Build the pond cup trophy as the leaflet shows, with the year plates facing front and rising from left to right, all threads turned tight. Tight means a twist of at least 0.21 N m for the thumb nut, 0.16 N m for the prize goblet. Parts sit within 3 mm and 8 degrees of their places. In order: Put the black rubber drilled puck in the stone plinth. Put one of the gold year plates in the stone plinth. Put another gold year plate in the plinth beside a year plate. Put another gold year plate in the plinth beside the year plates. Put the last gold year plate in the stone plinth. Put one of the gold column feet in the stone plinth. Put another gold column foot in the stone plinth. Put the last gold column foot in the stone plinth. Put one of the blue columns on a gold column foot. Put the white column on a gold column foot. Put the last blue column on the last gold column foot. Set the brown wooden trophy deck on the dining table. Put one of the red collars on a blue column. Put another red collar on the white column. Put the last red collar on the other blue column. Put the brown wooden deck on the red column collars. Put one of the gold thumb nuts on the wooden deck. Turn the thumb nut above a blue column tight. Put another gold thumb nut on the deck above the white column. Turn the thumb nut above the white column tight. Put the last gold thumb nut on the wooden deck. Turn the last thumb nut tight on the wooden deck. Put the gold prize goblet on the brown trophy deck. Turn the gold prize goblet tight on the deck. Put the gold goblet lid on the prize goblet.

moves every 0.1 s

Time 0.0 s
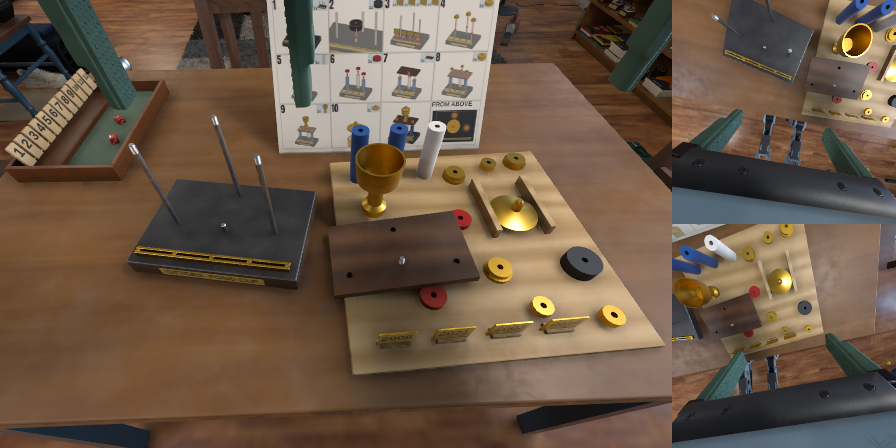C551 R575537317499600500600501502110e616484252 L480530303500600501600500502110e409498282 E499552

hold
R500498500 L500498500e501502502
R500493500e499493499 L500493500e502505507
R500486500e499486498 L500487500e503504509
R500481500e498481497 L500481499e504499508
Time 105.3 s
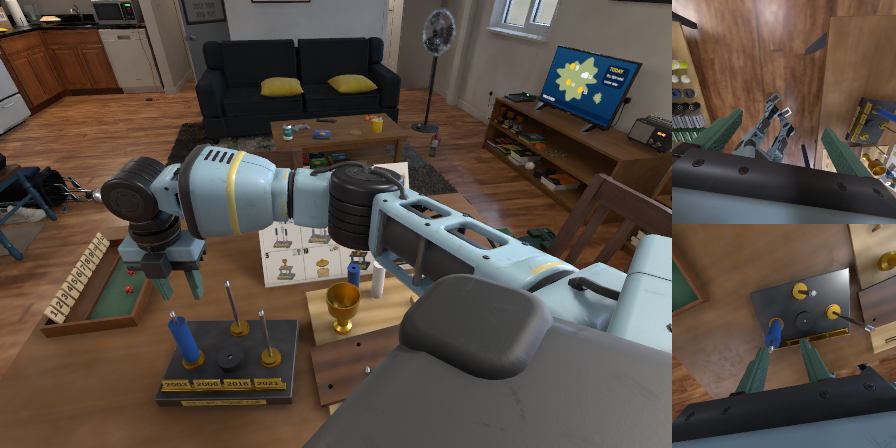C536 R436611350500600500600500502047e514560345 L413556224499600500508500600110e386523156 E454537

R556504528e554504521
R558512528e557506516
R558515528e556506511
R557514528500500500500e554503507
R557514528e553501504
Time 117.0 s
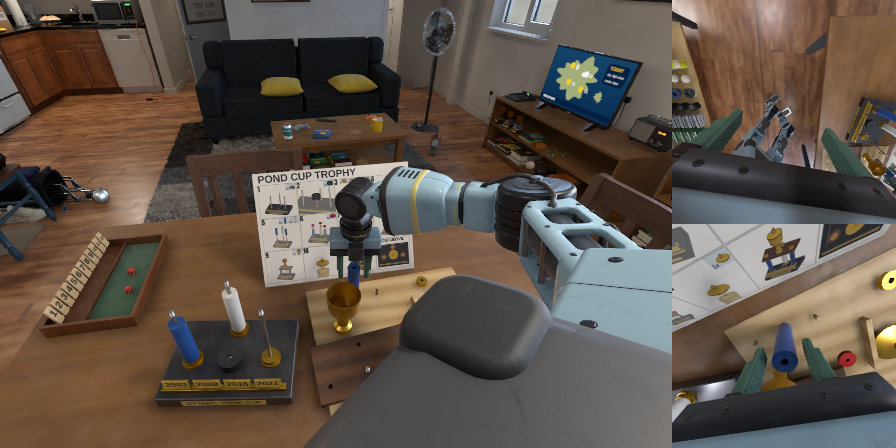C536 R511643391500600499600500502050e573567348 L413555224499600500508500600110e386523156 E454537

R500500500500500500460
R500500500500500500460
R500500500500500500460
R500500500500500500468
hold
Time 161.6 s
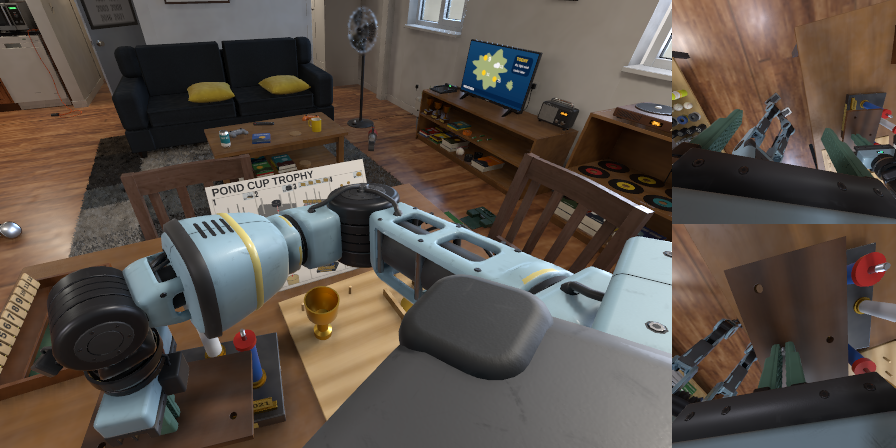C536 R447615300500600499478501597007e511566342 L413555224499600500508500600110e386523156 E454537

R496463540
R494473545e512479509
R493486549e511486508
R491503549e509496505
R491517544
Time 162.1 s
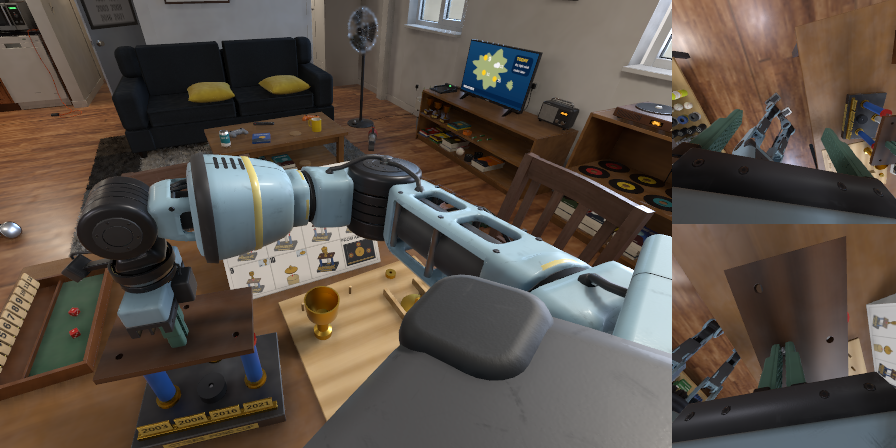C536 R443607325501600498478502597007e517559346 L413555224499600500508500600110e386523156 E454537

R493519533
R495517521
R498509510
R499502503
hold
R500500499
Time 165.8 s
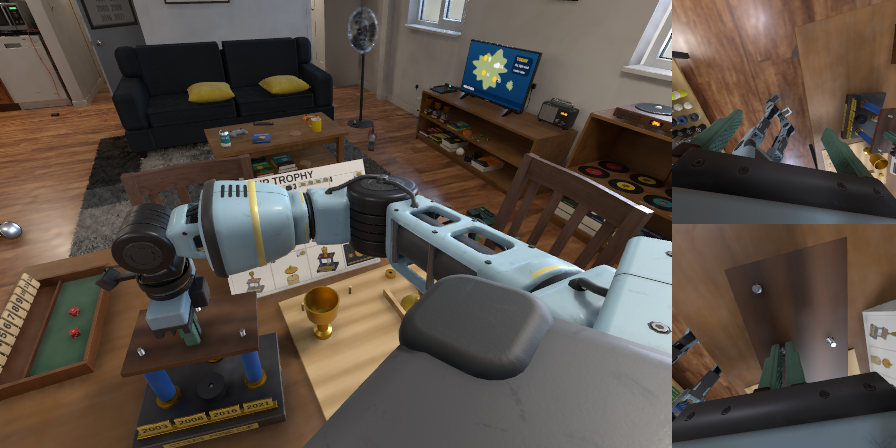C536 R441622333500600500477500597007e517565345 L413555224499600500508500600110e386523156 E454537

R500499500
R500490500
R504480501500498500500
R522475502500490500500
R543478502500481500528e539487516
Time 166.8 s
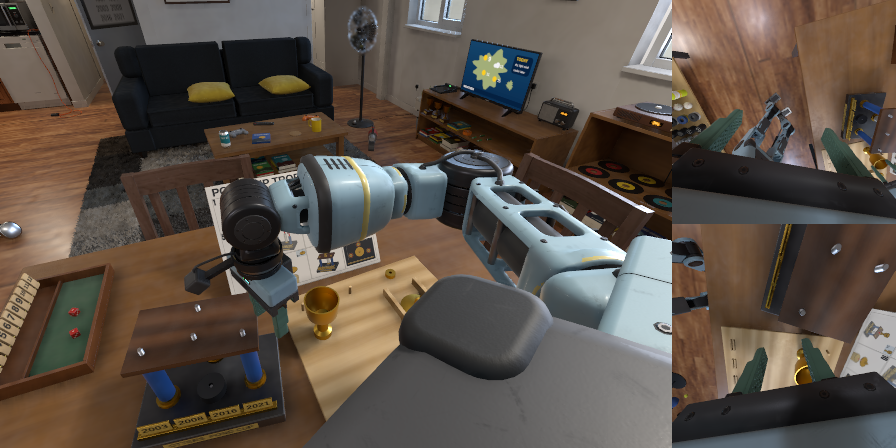C536 R474614335500600499430501572049e553560353 L413555224499600500508500600110e386523156 E454537

R562525503500469500500
R561529503499469500500
R560529504499469500500
R560530503500469500500
R560530503500470500500
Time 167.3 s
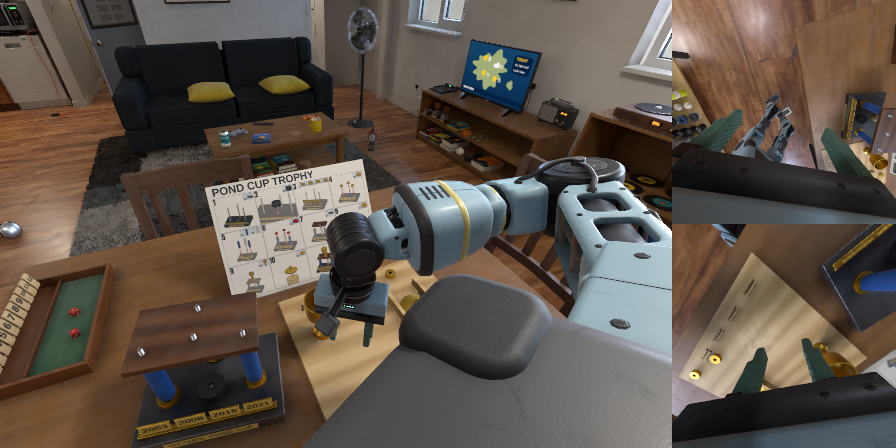C536 R510630337500600499401500516049e586559345 L413556224499600500508500600110e386523156 E454537

R559530503500470499500
R559529504500469500500
R559529504500469500500
R559529504500469500500
R557529503500470500500
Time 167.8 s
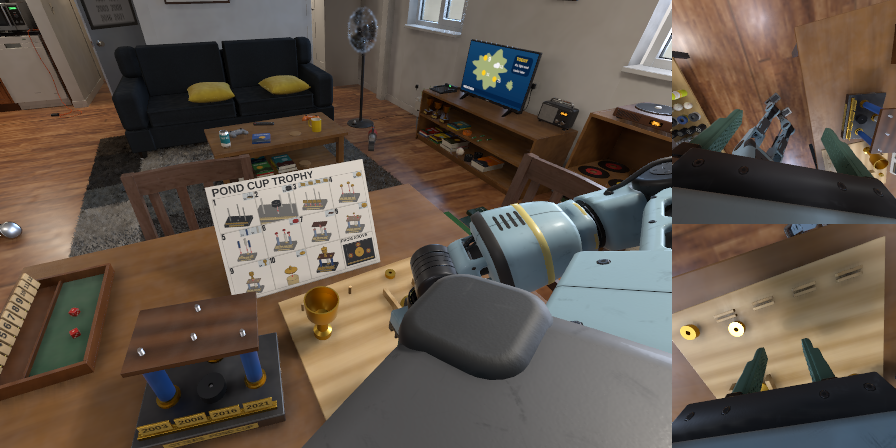C536 R542646339500600499408499460049e607550331 L413556225499600500508500600110e386523156 E454537

R553526503500473500500
R541520503500479500500e512490487
R527513502500486500500e508496491
R512506501500493500500
R504501500
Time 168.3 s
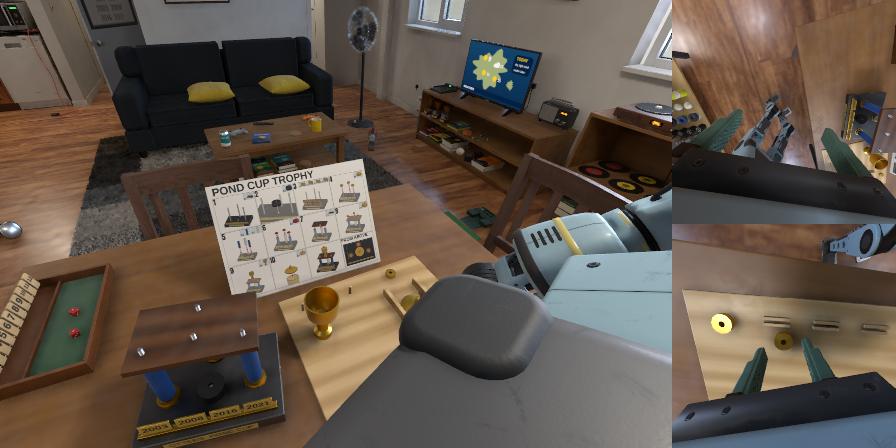C536 R561655340499600499427499432049e613545324 L413555224499600500508500600110e386523156 E454537

hold
hold
R500508500
R500516500
R500519500
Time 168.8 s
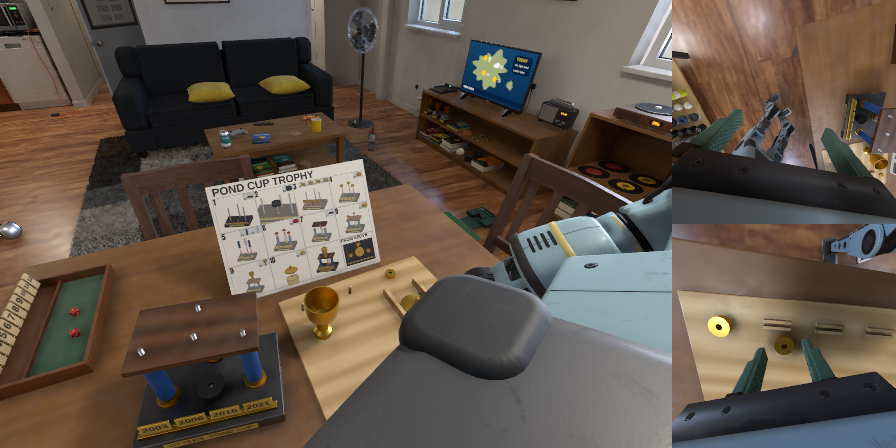C536 R561659340500600499427499432049e612547326 L413555224499600500508500600110e386523156 E454537

R500516500
R501510500
hold
hold
R500500500501500500460
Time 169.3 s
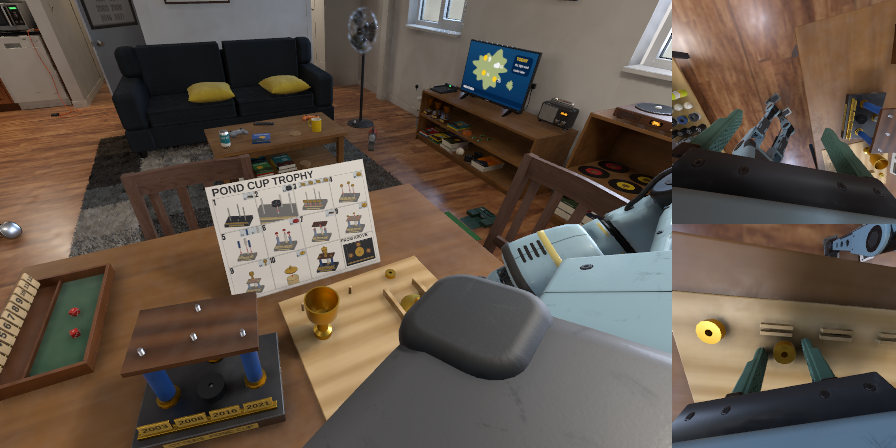C536 R561663340500600499427499432049e610549328 L413555224499600500508500600110e386523156 E454537

R500500500501500500460
R500500500500500500460
R500500501500500500468
hold
hold
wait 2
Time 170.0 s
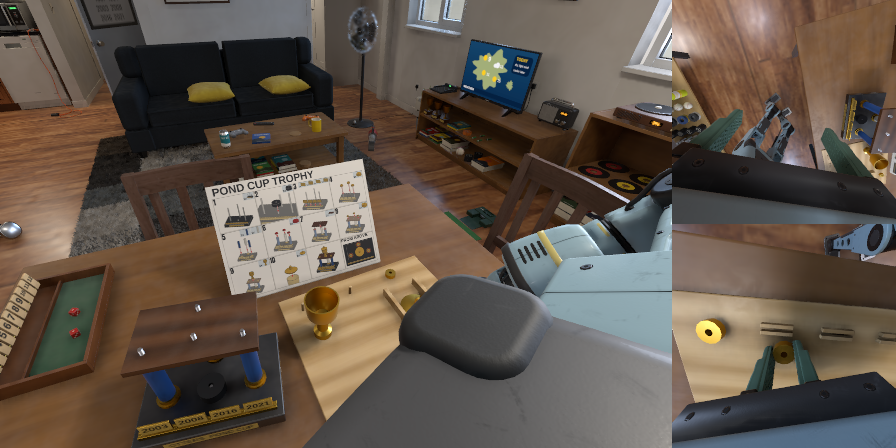C536 R561663340500600500427499432026e610549328 L413555224499600500508500600110e386523156 E454537

R500490500
R497479500
R483469498499498500500
R467466496499496500500
R453468495500493500500
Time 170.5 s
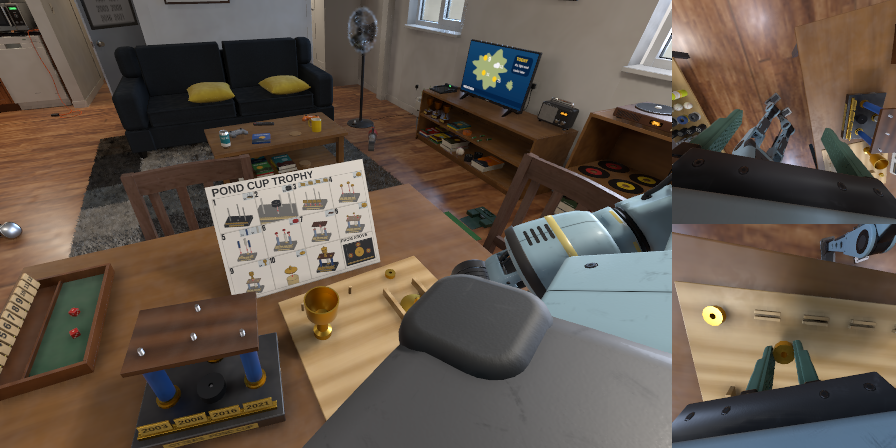C536 R554651339499600499429499430026e612546326 L413555224499600500508500600110e386523156 E454537

R445473494500492500500
R442475494500492500500
R441476494499492500500
R442476494500492500500
R442476494500492500500e457518527
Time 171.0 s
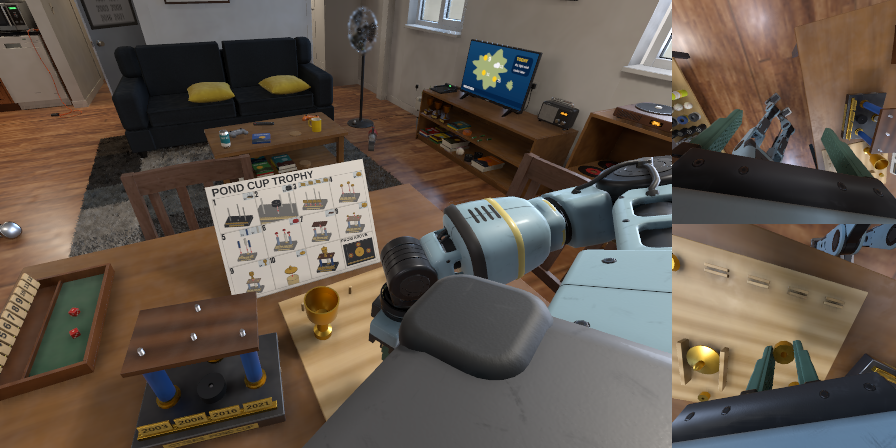C536 R524637336500600499440499420026e597556339 L413555224499600500508500600110e386523156 E454537

R442476494500492500500e450513526
R442476494500493500500e446510524
R442475494500493500500e444507520
R442476494500492500500e442505516
R442475495500492501500e441501512
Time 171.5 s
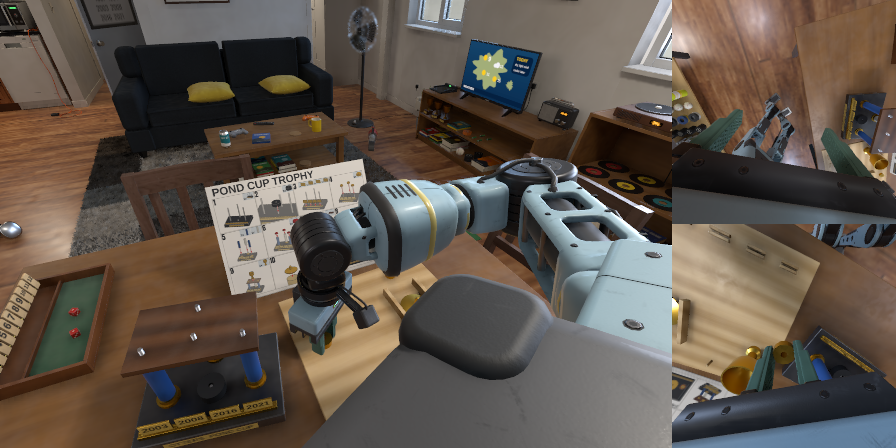C536 R493624333500600499452499412026e568561351 L413555225499600500508500600110e386523156 E454537

R442477494500492500500
R442476494500492500500
R441477494500492501500
R440482494500492501500
R439488494501492501500
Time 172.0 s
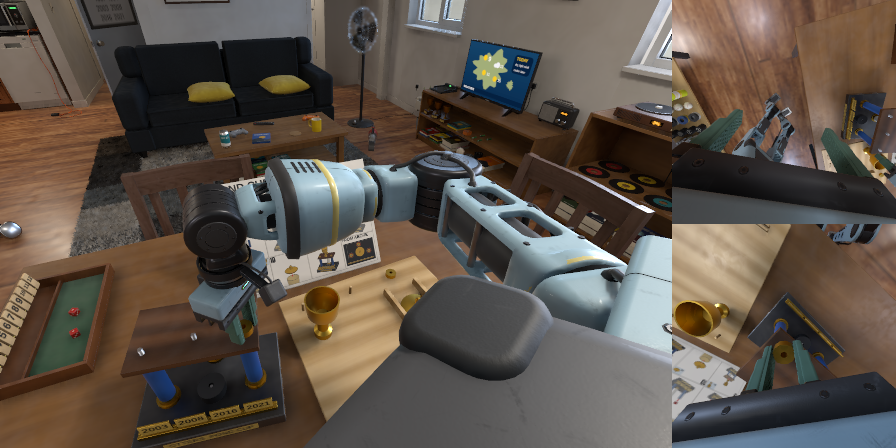C536 R461612330500600499466499406026e536560352 L413555224499600500508500600110e386523156 E454537

R438496494501492500500
R438503494500492500500e443497479
R441509494500492501500
R447511495501493502500
R460510496501495501500
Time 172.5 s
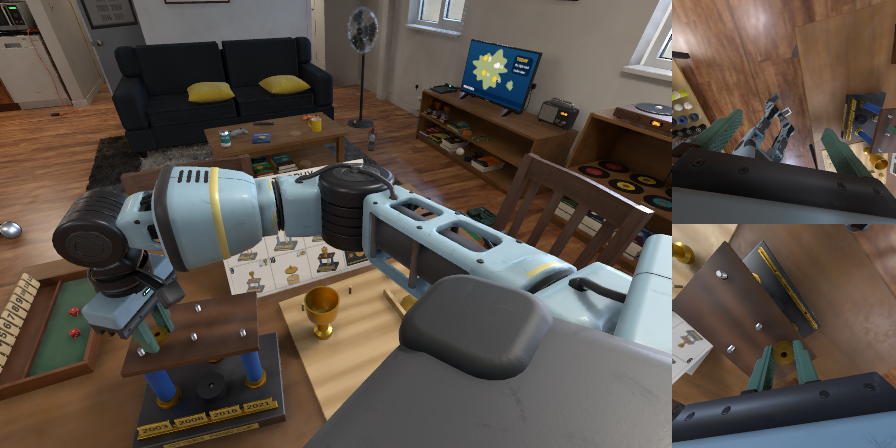C536 R429614326500600499480499402026e506559340 L413555224499600500508500600110e386523156 E454537

R474507498501497501500
R488504500500498501500
R497502501
hold
hold
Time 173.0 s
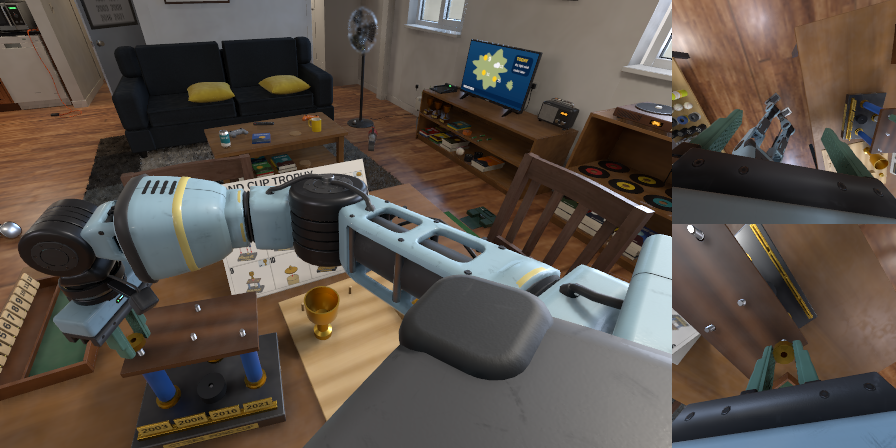C536 R422616326499600499484499401026e499560335 L413555224499600500508500600110e386523156 E454537

R500503500
R500505500
R501508500
R501508500
R500506501
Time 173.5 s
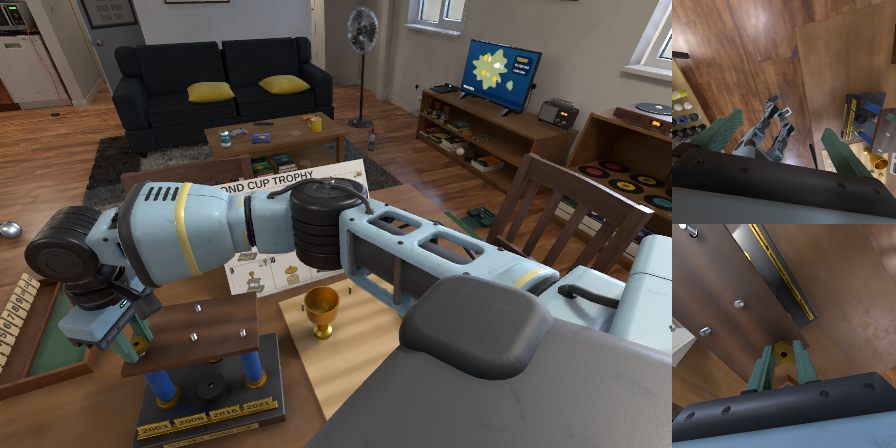C536 R422619326499600499484499401026e500561335 L413555224499600500508500600110e386523156 E454537

R500502501
hold
hold
R500502500
R500503500501504499500
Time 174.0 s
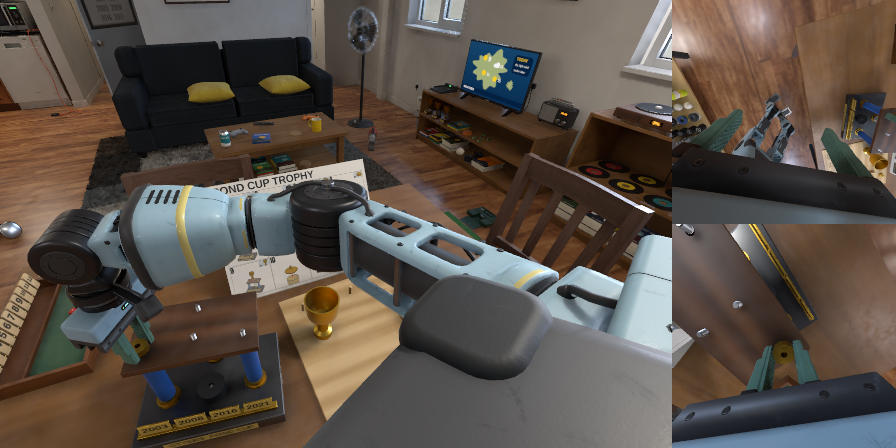C536 R422620326500600499483499401026e500562335 L413555224499600500508500600110e386523156 E454537

R500503501501523499500
R500501501500543500500e500501499
R500501501500552500500
R500501501500554500500
R500501501500555500500
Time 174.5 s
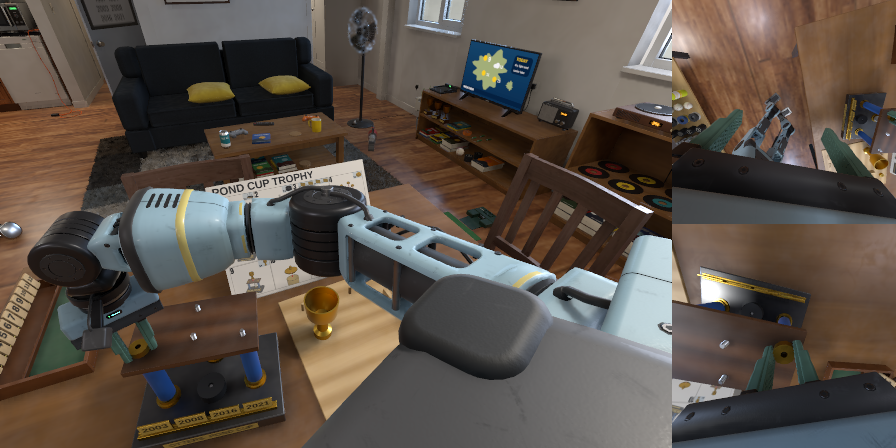C536 R422620326500600499416499445026e499563335 L413556225499600500508500600110e386523156 E454537

R500501501500555500500e499502500
R500501501500555500500
R500501501500555500500
R500501501500555499500
R500501500500554499500
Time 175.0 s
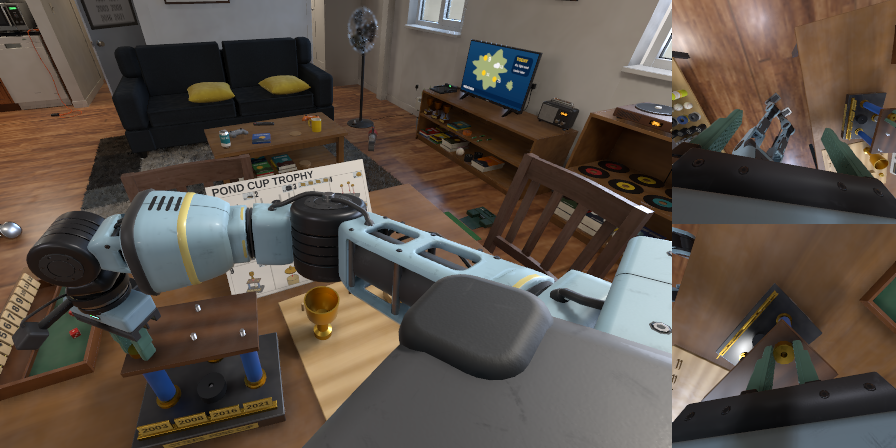C536 R422620326500600499409500542026e499566334 L413556224499600500508500600110e386523156 E454537

R500501500500554500500e500503499
R500501500500554500500
R500501500500555499500
R500501500500555500500
R500501500500554500500e500505500
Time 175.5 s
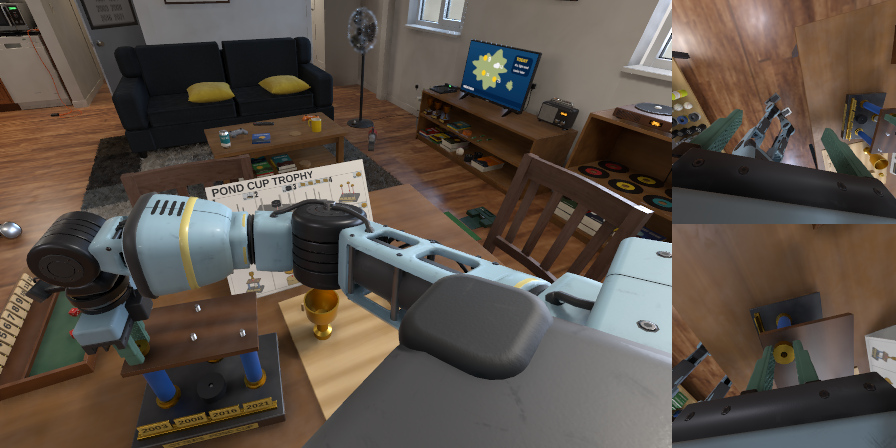C536 R422620326499600499478501598026e499568333 L413556225499600500508500600110e386523156 E454537

R500501500500554500500
R500501500500554500500
R500501500500554500500
R500501500500555500500e500505498
R500501500500555500500
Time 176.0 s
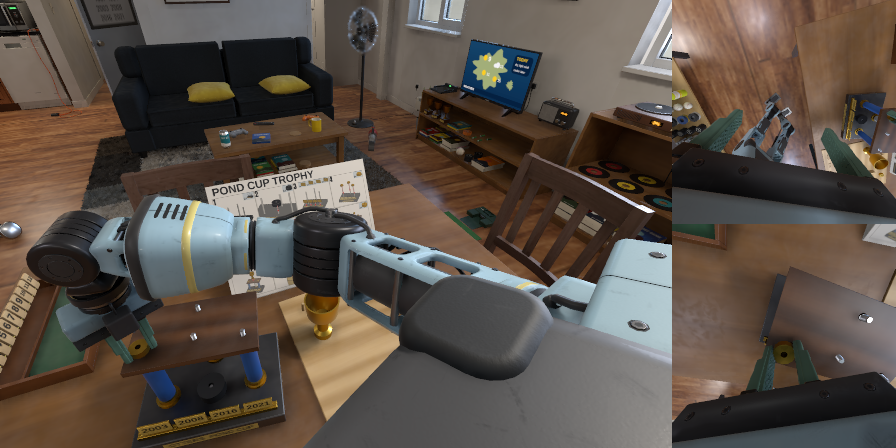C536 R422620326499600499578501563026e499571332 L413555224499600500508500600110e386523156 E454537

R500501500500554500500
R500501500500554500500
R500501500500554500500e499506497
R499501500500554500500
R499501500500554500500
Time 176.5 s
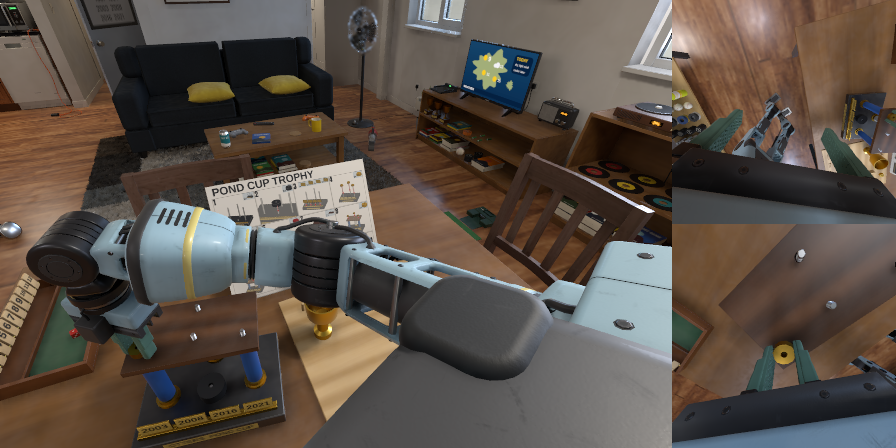C536 R422620326499600500597500477026e499575331 L413555224499600500508500600110e386523156 E454537

R499501500500555500500
R499501500500555500500e499507496
R499501500500551500513
R499501500500532500500
hold
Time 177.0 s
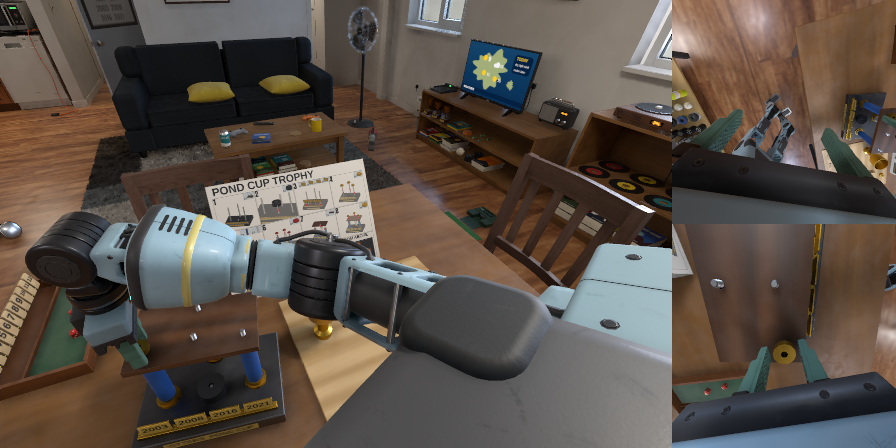C536 R422620326500600500543500410039e498578328 L413555224499600500508500600110e386523156 E454537

R500500500
R501500500500496500500
R500500500500477500500
R500499500500456500500
R500499500500446500500e502489506
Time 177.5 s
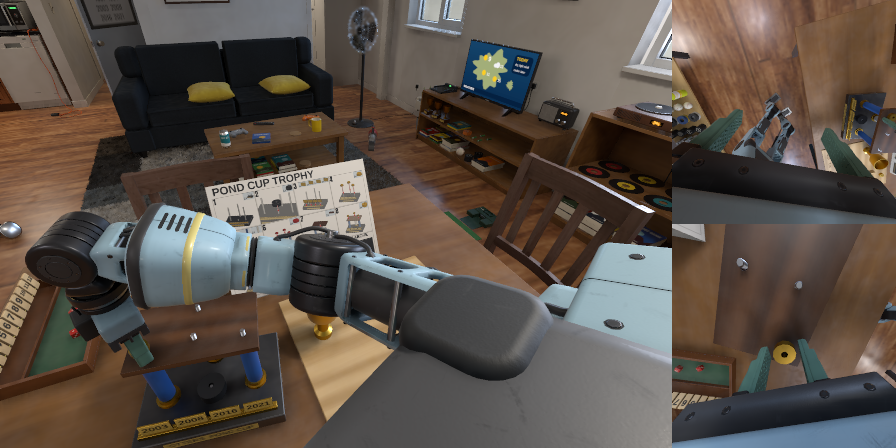C536 R422620326500600500577500436039e499577329 L413555224499600500508500600110e386523156 E454537

R500499500500445500500
R500499500500445500500
R500501500499444500500
R499500500499444500500
R500500500500445500500e501491504
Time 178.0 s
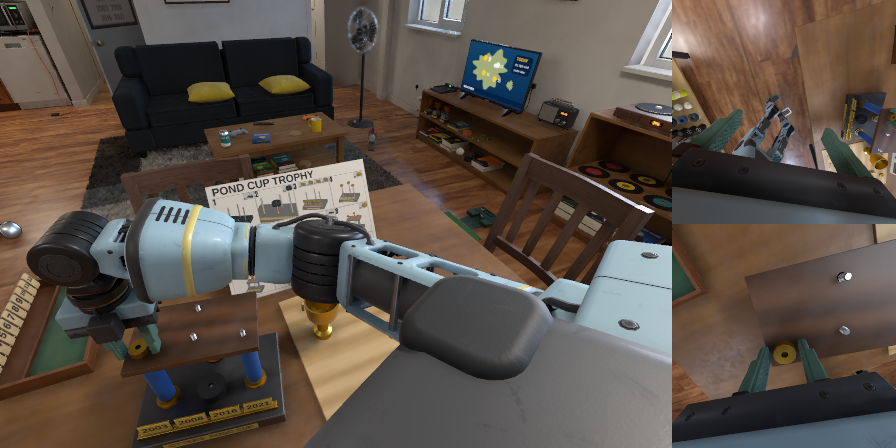C536 R422620326499600499594501534039e499573331 L413555224499600500508500600110e386523156 E454537

R500500500500445500500
R500499500500444500500
R500501499500444500500
R500500500500444500500
R500500500500445500500e500491503
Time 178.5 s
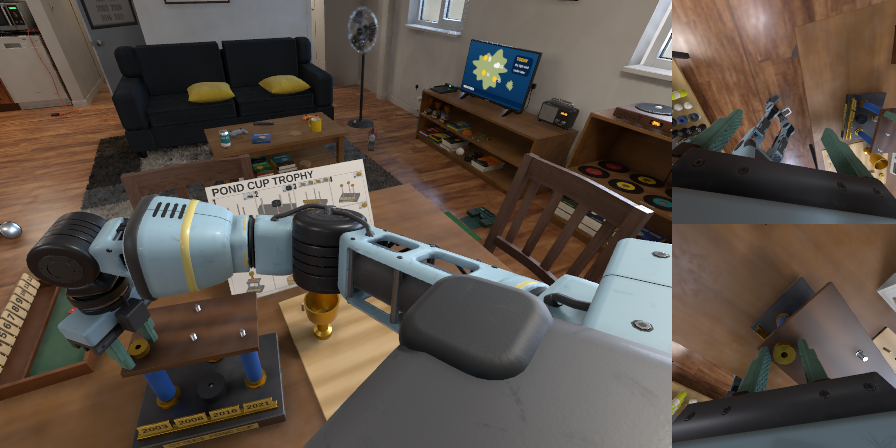C536 R422620326500600499529501596039e499570333 L413555224499600500508500600110e386523156 E454537

R500500500500445500500
R501500500500445500500
R500500500500444500500
R500500500500444500500
R500500500500445500500
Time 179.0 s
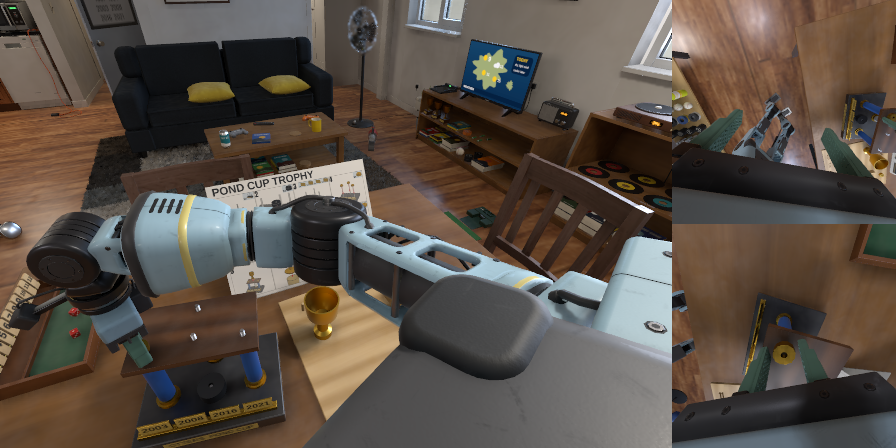C536 R422620326500600499425500566039e499567334 L413555224499600500508500600110e386523156 E454537

R500500501500445500500e500493502
R500500501500444500500
R500499500500444500500
R501500500500444500500
R500500500500445500500
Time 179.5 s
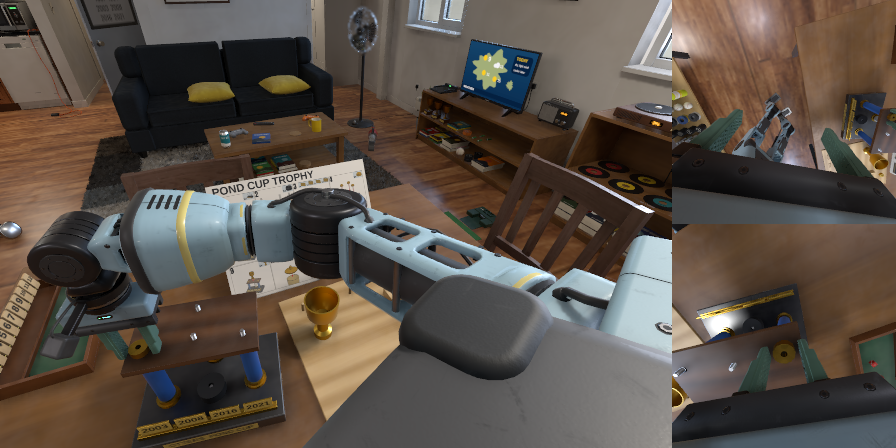C536 R422620326500600499405500469039e499564334 L413555224499600500508500600110e386523156 E454537

R500500500500445500500e499494501
R499500499500444500500
R500500500500444500500
R500500500500445500500
R500500500500449500476
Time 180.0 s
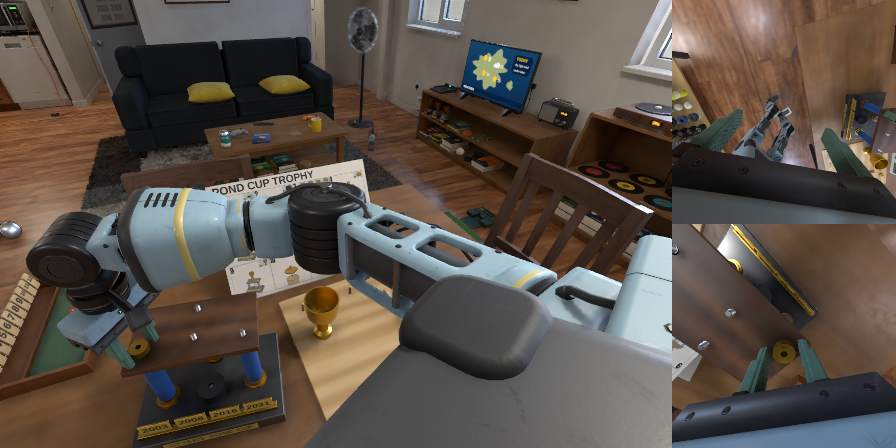C536 R422620326500600500477500403039e499562335 L413555224499600500508500600110e386523156 E454537

R500500500500467500500e500495501
hold
R500499500500498500500
hold
hold
R500499500500523500500
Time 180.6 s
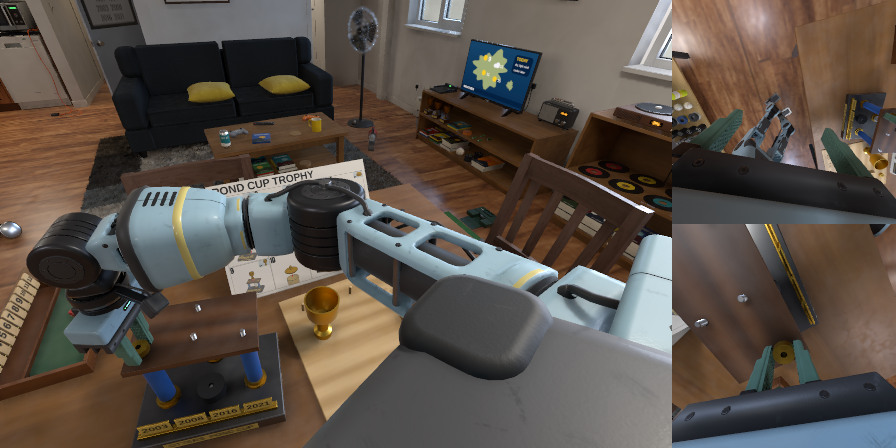C536 R422620326500600500497500400027e499561335 L413555224499600500508500600110e386523156 E454537

R500499500500546500500
R500500500500555500500
R500500500500556500500e500502500
R500500500500556500500
R500500500500555500500
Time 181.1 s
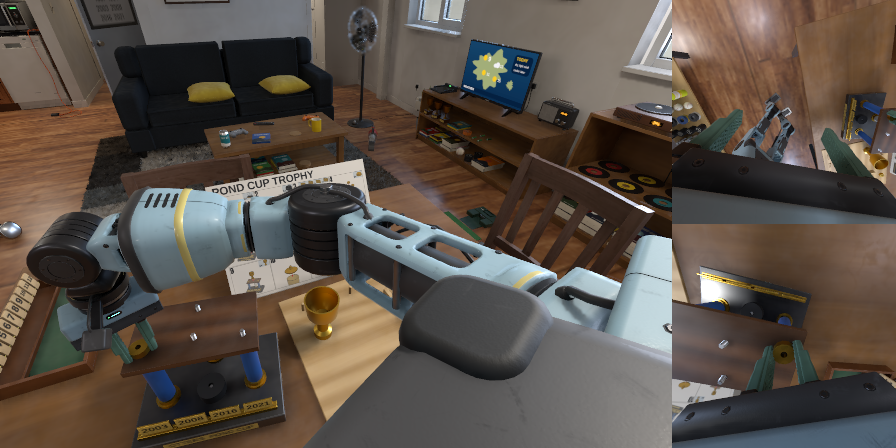C536 R422620326500600499416500445026e499563335 L413555224499600500508500600110e386523156 E454537

R500500500500555500500
R500500500500556500500
R500500500500556500500e500502499
R500500500500556500500
R500500500500556500500
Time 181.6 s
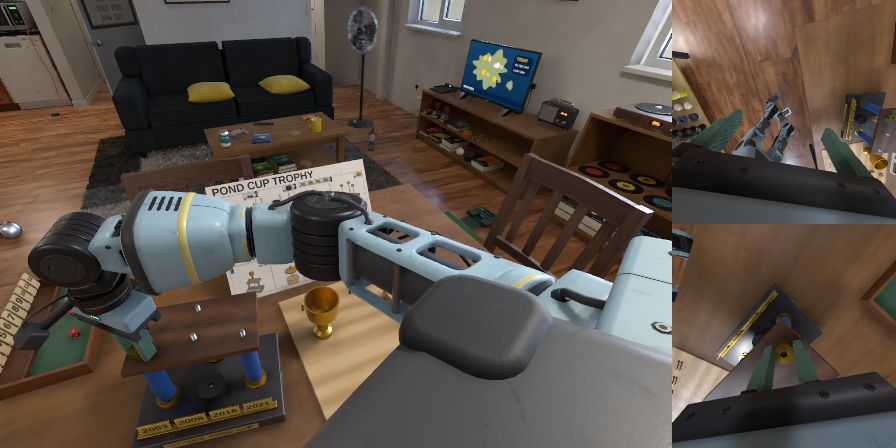C536 R422621326500600499410500544026e499566334 L413555224499600500508500600110e386523156 E454537

R500500500500555500500
R500500500500555500500e500503499
R500499500500556500500
R500500500500556500500
R500500500500555500500
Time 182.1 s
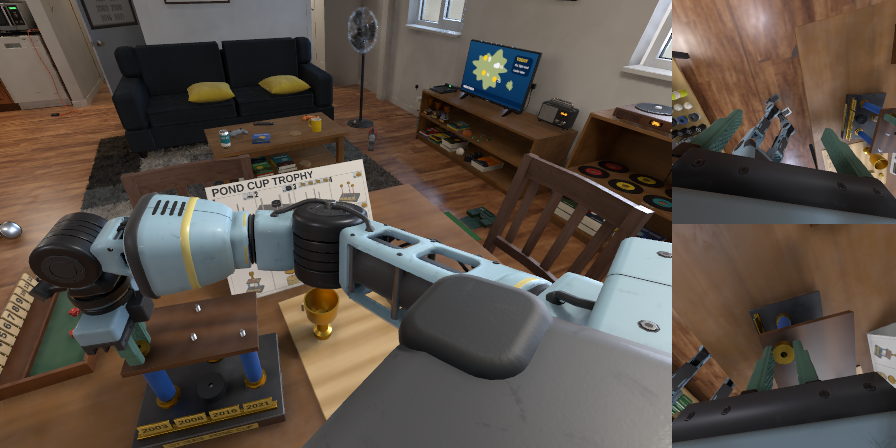C536 R422621326499600499492501600026e499569333 L413556225499600500508500600110e386523156 E454537

R500500500500555500500e499504499
R500500500500556499500
R500499500500556499500
R500499500500556500500
R500499500500556500500e499505498
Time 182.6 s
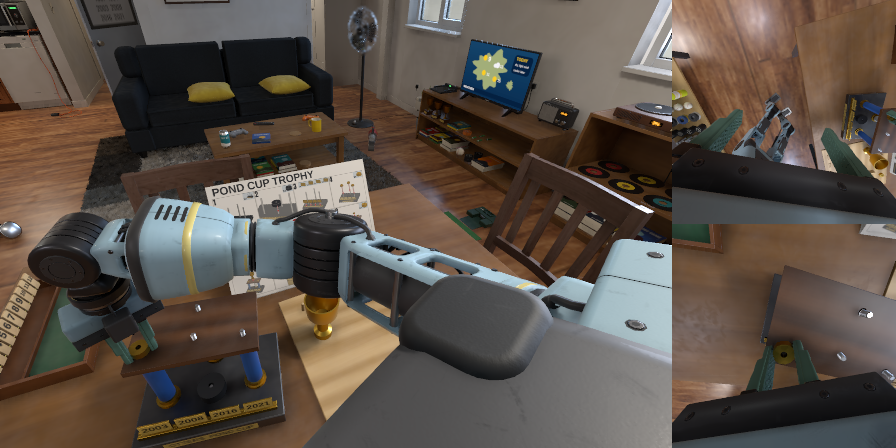C536 R422621326499600499581501558026e499572332 L413555224499600500508500600110e386523156 E454537

R500499500500555500500
R500499500500555500500
R500499500500556500500
R500499500500556500500e499505496
R500499500500556500500
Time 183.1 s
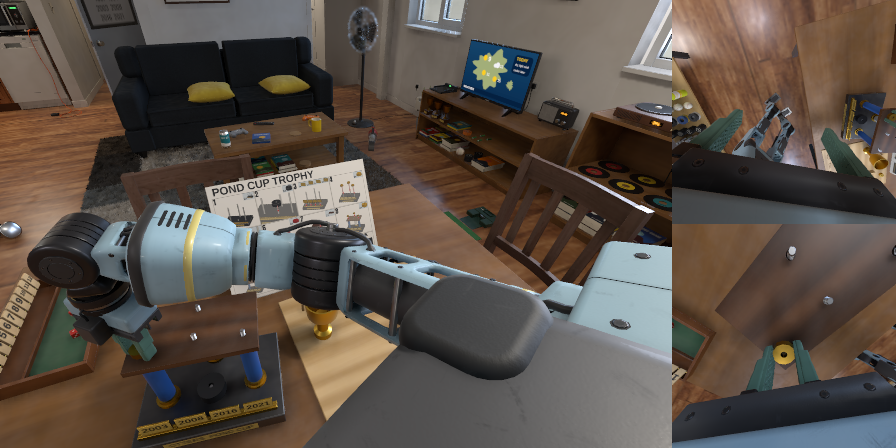C536 R422621326499600499591500460026e499576330 L413555224499600500508500600110e386523156 E454537

R500499500500555500500
R500499500500552500513
R500499500500533500500
R500501500
hold
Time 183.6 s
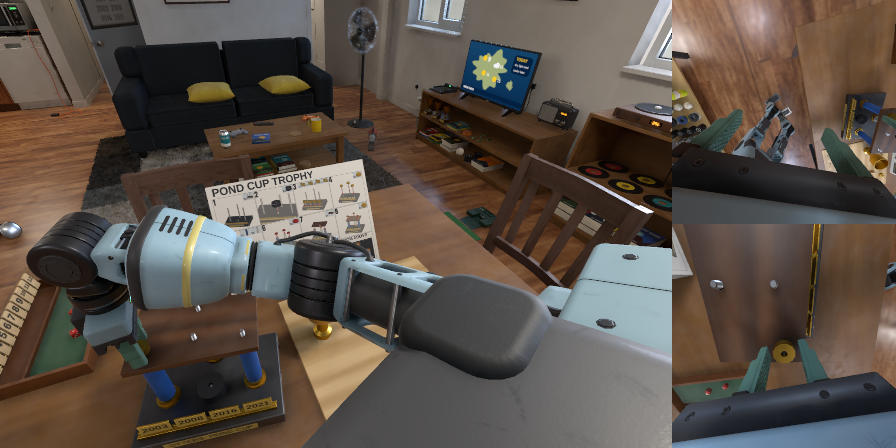C536 R422620326499600499543500410039e498579328 L413556225499600500508500600110e386523156 E454537

R500501500500496500500
R500500500500477500500e500494505
R500500500500456500500
R500500500500446500500
R500499500500445500500
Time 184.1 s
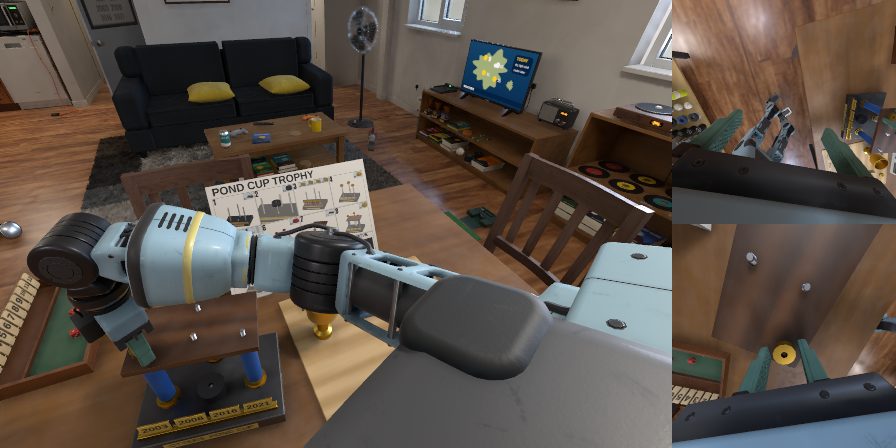C536 R422620326499600500584500445039e499576330 L413555224499600500508500600110e386523156 E454537

R500499500500445500500e501490505
R500500500500444500500
R500500500500444500500
R501501500500445500500
R500500500500445500500
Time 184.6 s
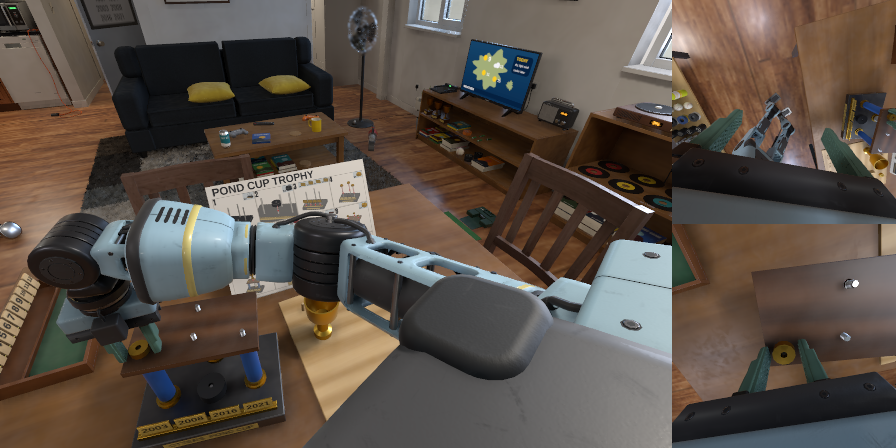C536 R422621326499600500590501544039e499572332 L413555224499600500508500600110e386523156 E454537

R500499500500444500500e500490503
R500500500500444500500
R500500500500445500500
R500501500500445499500
R500499501500444500500
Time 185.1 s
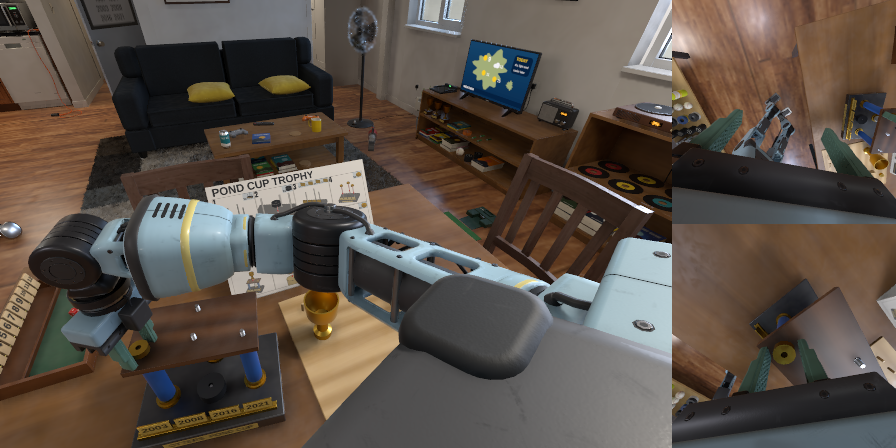C536 R422621326500600499508501600039e499569333 L413556225499600500508500600110e386523156 E454537

R500499500500444500500e500493503
R500500500500445500500
R500500500500445500500
R500500500500444500500
R500500500500444500500e500493502
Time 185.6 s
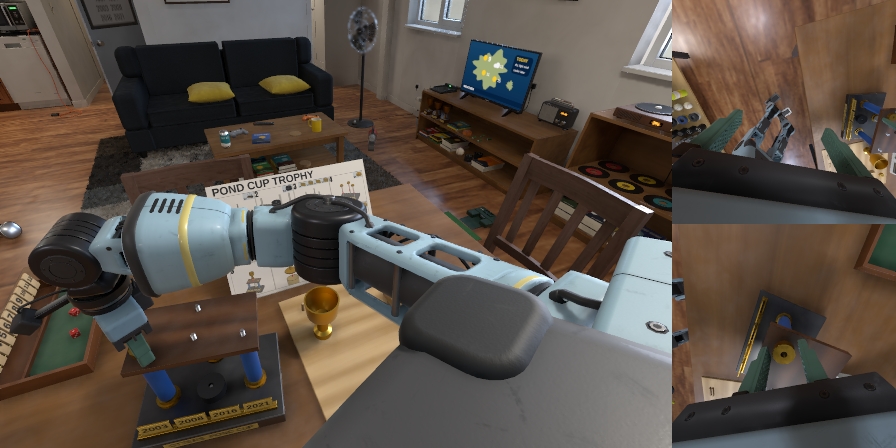C536 R422621326500600499418500558039e499566334 L413555224499600500508500600110e386523156 E454537

R500500500500445500500
R500499500500445500500
R500500500500444500500
R500500500500444500500
R500500500500445500500e500494501
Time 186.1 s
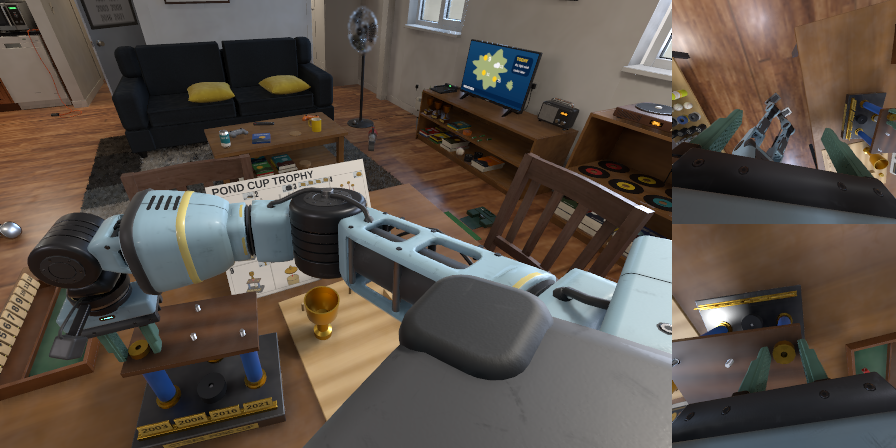C536 R422621326500600500409500459039e499564334 L413555224499600500508500600110e386523156 E454537

R500499500500445500500
R500500500500444500500
R500501500499444500500
R500500500500448500476
R500500500500468500500
